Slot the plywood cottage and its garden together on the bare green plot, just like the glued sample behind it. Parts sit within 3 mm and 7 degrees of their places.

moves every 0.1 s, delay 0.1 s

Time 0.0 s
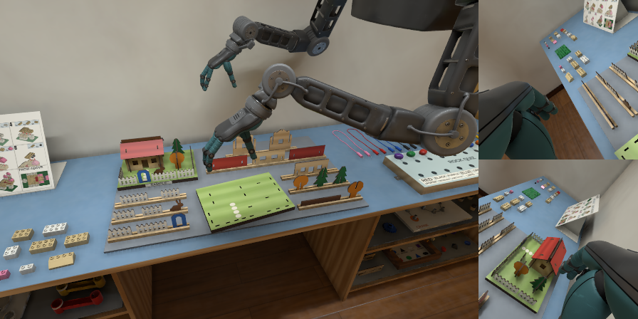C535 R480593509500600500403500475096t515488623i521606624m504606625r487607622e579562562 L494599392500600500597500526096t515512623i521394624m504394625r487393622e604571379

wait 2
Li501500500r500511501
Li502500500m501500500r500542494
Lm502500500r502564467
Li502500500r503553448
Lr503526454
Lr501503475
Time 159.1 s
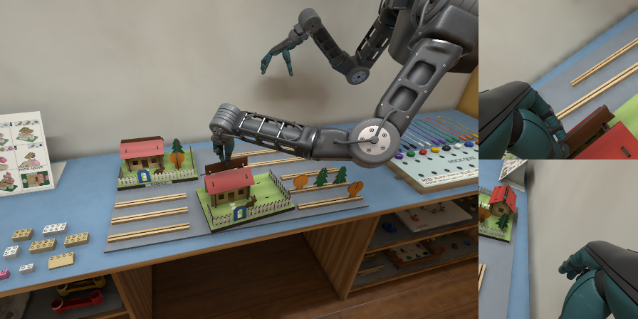C535 R539590540500600500404500527096t515488623i521606624m504606625r487607622e630594562 L488633439502600498524497403000t515459624i520445625m503447623r490460567e570580379

L500505500499501500500
L500507500
L500508500
L500506499
L501503499
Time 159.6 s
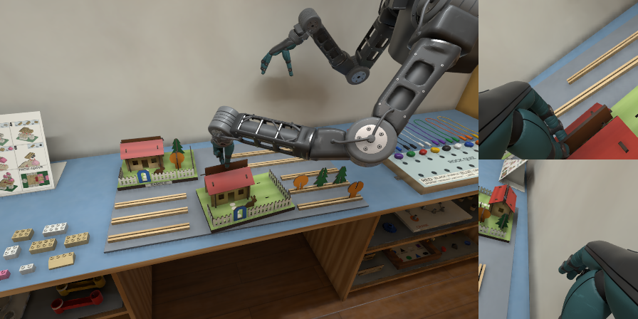C535 R539590540500600500404500527096t515488623i521606624m504606625r487607622e630594562 L488636439502600496522496403000t515459624i520445625m503447623r490460567e570580380

L500501500
L499501502
L499501501
L501500499
L500500499
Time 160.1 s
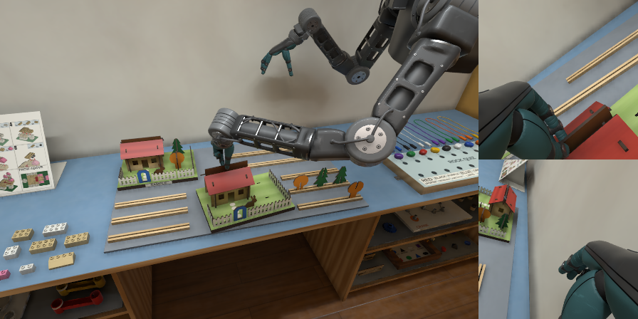C535 R539590540500600500404500527096t515488623i521606624m504606625r487607622e630594562 L488637439502600496522496403000t515459624i520445625m503447623r490460567e570580380

L499501501
L500501501t498496499m501504498
L501501499t498494498m501506497
Lt499491496m501507496
L499502500t499487495m501507496
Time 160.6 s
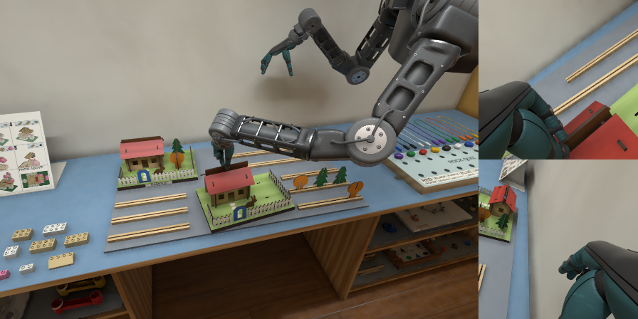C535 R539590540500600500404500527096t515488623i521606624m504606625r487607622e630594562 L488637439502600496522496403000t515461625i520446624m504447623r490460567e570580380

Lt499485494i500506498
Lt500482493
hold
hold
L500501500499500500500
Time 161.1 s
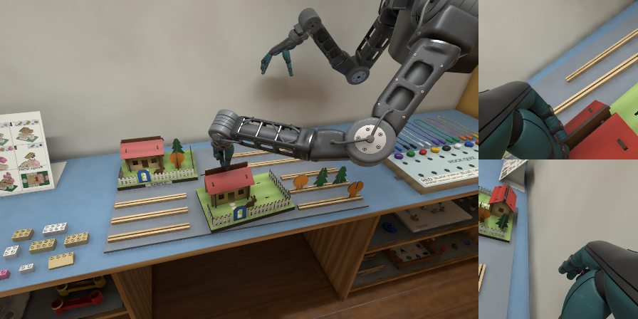C535 R539590540500600500404500527096t515488623i521606624m504606625r487607622e630594562 L488638439502600497522496403000t515460624i521445625m504448623r490460567e570580380

L500503501498500499500
L500505501497500499500
L500504501497500499500
L500502501
Lt498493498i500505498m500504498
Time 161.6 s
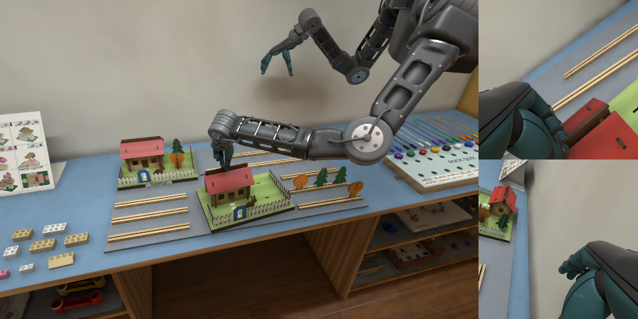C535 R539590540500600500404500527096t515488623i521606624m504606625r487607622e630594562 L488639439503600493522492403000t515460624i521445625m504448623r490460567e569580381

Lt499490497m500506496
Lt499487496m500507496
Lt499489497i500503499m501505497
Lt500496499i500501500m501501500
Lt500501500i500499500m500499501
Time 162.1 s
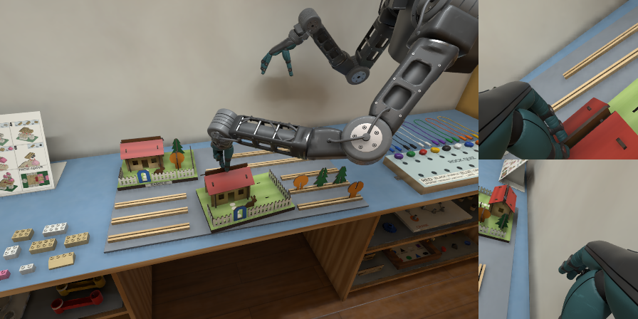C535 R539590540500600500404500527096t515488623i521606624m504606625r487607622e630594562 L488639439503600493522492403000t515461625i521446624m504448623r490460567e569580382

Lt500503499i500497500m499496500
Lt499505499i500494500m499494500
Lt499509499i501489501m501490501
L501500500i502486502
L501492500t500504500i502494501m502495502
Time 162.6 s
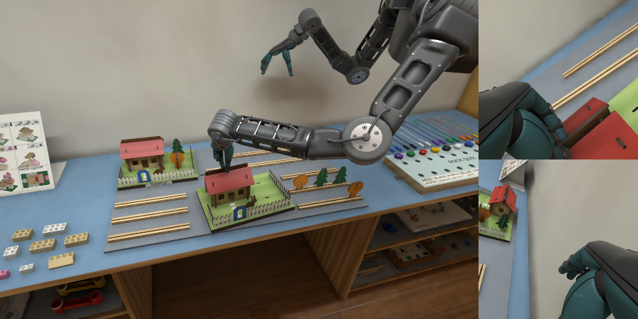C535 R539590540500600500404500527096t515488623i521606624m504606625r487607622e630594562 L488640439504600492522492403015t515468624i521438625m504440624r490460567e569580381

L502484500i502500500
L512482501m501499501
L525485503
L541492505501500500500
L551496506502500500500e536507477
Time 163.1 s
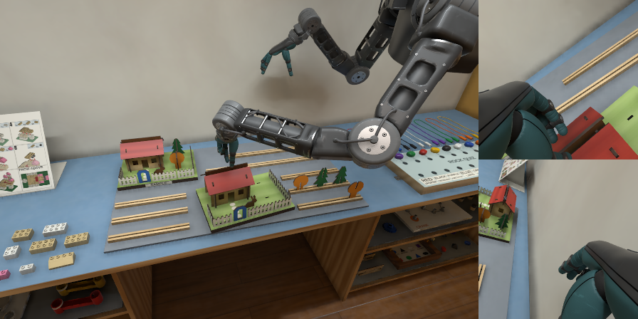C535 R539590540500600500404500527096t515488623i521606624m504606625r487607622e630594562 L494633440503600492522492403020t515471624i524435625m506436625r490460567e572580377

L556500507
L556502507501500501500
L555504507501500501500
L555505506502500500500
L555506507502500500500
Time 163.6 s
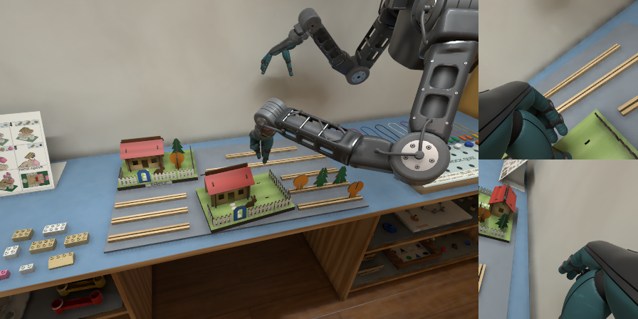C535 R539590540500600500404500527096t515488623i521606624m504606625r487607622e630594562 L522633444501600494522494403020t515471624i524436625m506436625r490460567e592581365

L555506506
L556507507501500500500e538495488
L555508507502500501500e539495490
L555510507e539493492
L554511507501500500500e537493494
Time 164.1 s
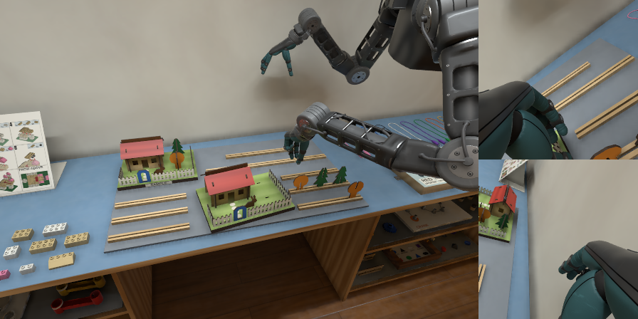C535 R539590540500600500404500527096t515488623i521606624m504606625r487607622e630594562 L552636448500600497523497403020t515471624i524436625m506436625r490460567e612579357

L550514507501500500500
L544518506501500501500
L530521505
L515524504
L504527503
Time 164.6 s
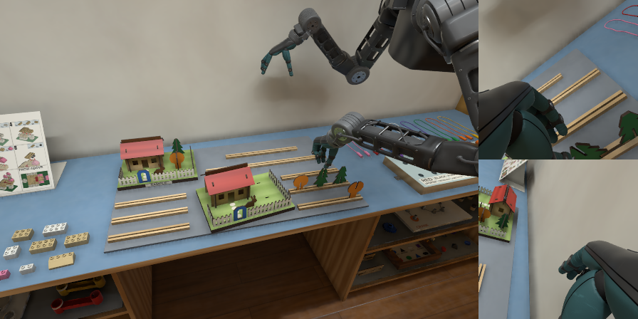C535 R539590540500600500404500527096t515488623i521606624m504606625r487607622e630594562 L576645452499600499523499403020t515471624i524436625m506436625r490460567e629576356

L499528502
L499525502
L499519502
L500511501
hold
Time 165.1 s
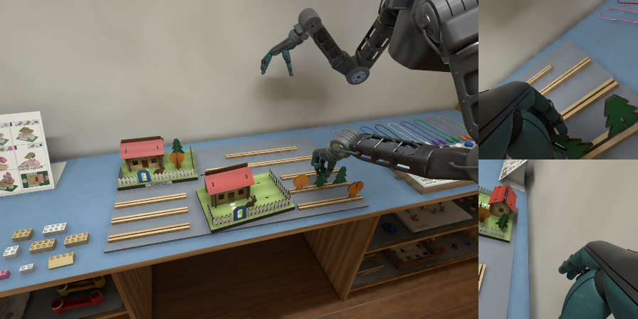C535 R539590540500600500404500527096t515488623i521606624m504606625r487607622e630594562 L576658453499600499523499403020t515471624i524436625m506436625r490460567e628580360

hold
hold
Lt500494500i498503500m498505499
hold
Lt500493500i498503500m499505499
Lt501492500i499503500m500505499
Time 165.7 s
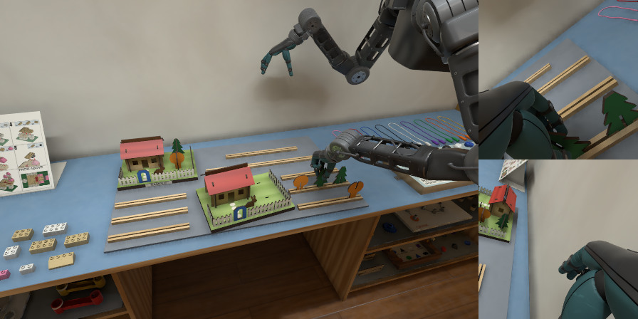C535 R539590540500600500404500527096t515488623i521606624m504606625r487607622e630594562 L576659453499600499523499403013t515467624i522438625m504440625r490460567e628580360

Lt502492499i500503500m500505499
Li500504500m500505499
Lt501495498i500504499m500505498
Lt501493498i500505499m500506497
Lt501490497i500505499m500507497
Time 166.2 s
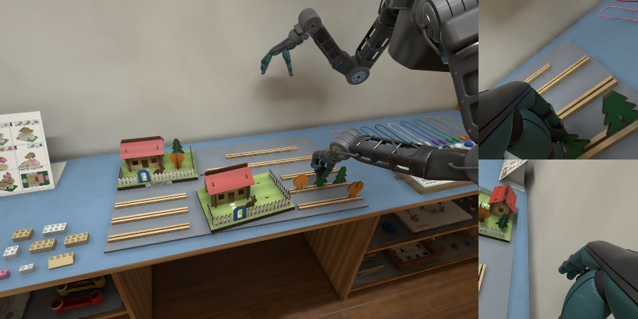C535 R539590540500600500404500527096t515488623i521606624m504606625r487607622e630594562 L576659453499600499523499403001t516460624i521443625m504445624r490460567e628580360

Lt501488496m500507496
Lt500487496i499505499m501507496
Lt500486495i499506497
L499499500t501485494i498507497
L499492500e504499500
L499483500
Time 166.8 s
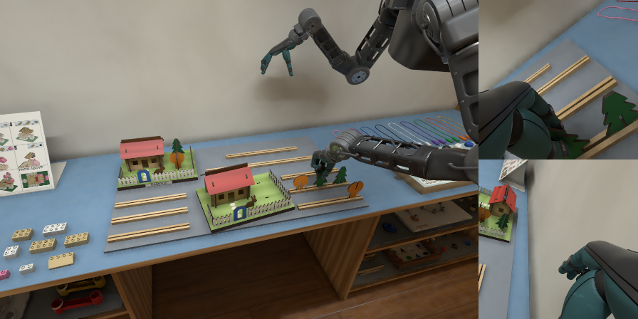C535 R539590540500600500404500527096t515488623i521606624m504606625r487607622e630594562 L576659453499600499523499403000t516459624i521444625m504445624r490460567e628580360

L497472500t499498499i501506498m500505498
L490465500500499500500t499496498m500505498
L478463502t499494498
L466467503500499499500t499490496i500507497m500505498
L457477503t500487496i500507497m500505498
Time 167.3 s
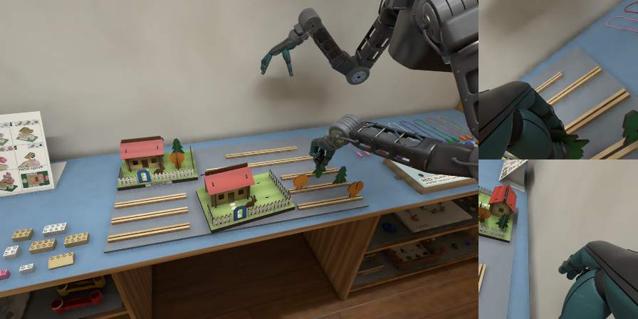C535 R539590540500600500404500527096t515488623i521606624m504606625r487607622e630594562 L572644453499600499524499403000t515461624i521445624m504447623r490460567e626578358

L452487503500499499500t500486495e468513511
L450495503e468514515
L449499503500499500500e467513517
L448503503500498500500e467511518
L449506503e468509520
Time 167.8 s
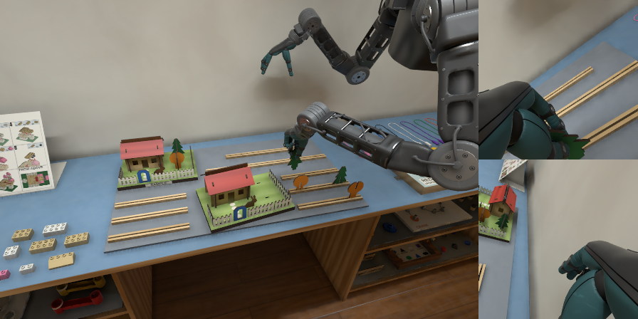C535 R539590540500600501404500527096t515488623i521606624m504606625r487607622e630594562 L547637454500600499525499403000t516460624i522446624m504446624r490460567e609584364

L451511503500499499500e469508522
L453516503
L461522502500499500500
L471527502
L485525501
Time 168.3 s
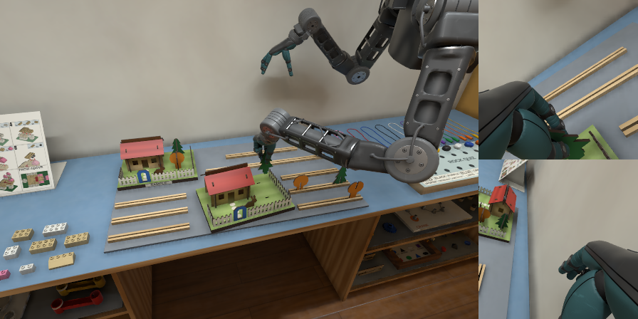C535 R539589540500600501404500527096t515488623i521606624m504606625r487607622e631594562 L521644456502600499527499404000t516460624i522446624m504446624r490460567e593588375

L494518501
L499510499
hold
hold
hold
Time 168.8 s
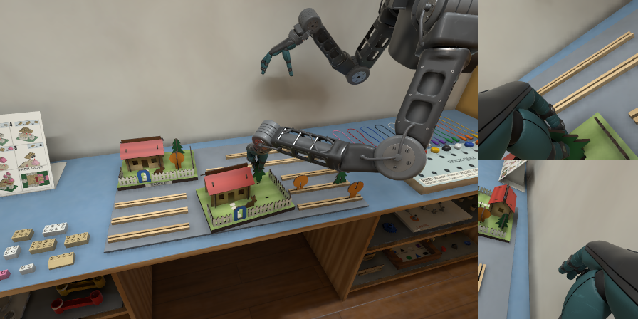C535 R539590540500600500404500527096t515488623i521606624m504606625r487607622e631594562 L517652456502600499527499404000t516460624i522446624m504446624r490460567e590590379

L500500500499499501500
L500501500
L500502501499499501500
L500502501498499502500
L501502501
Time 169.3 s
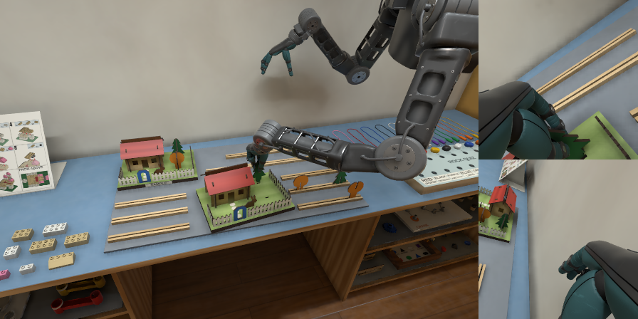C535 R539590540500600500404500527096t515488623i521606624m504606625r487607622e631594562 L517653456500600497529497404000t516460624i522446624m504446624r490460567e591590379

L501504500
L500506499
L500506500
L500507500
L500508500
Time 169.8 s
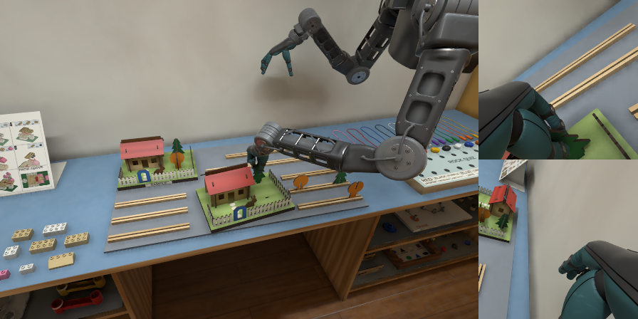C535 R539590540500600500404500527096t515488623i521606624m504606625r487607622e631594562 L517655456499600497529497404000t516460624i522446624m504446624r490460567e591590380

hold
L499501500
hold
hold
Lt499497499i499504499m501503499
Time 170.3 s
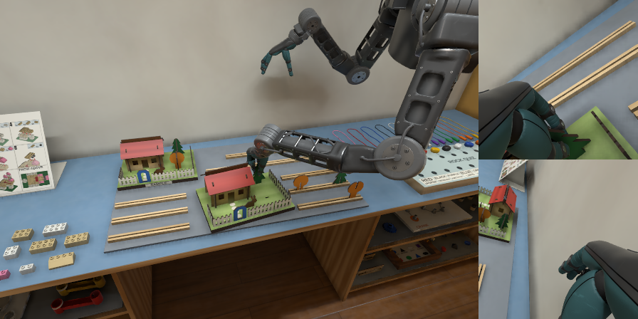C535 R539590540500600500404500527096t515488623i521606624m504606625r487607622e631594562 L517657456499600497529497404000t516460624i522446624m504446624r490460567e591591380

Lt500499500i500501500m500501500
Lt500501500i500499500m500499500
L500500500t500502500i500497500m499497500
L500493500t500504500i500495500m499494500
L500483500t500509500i501490501m500491501
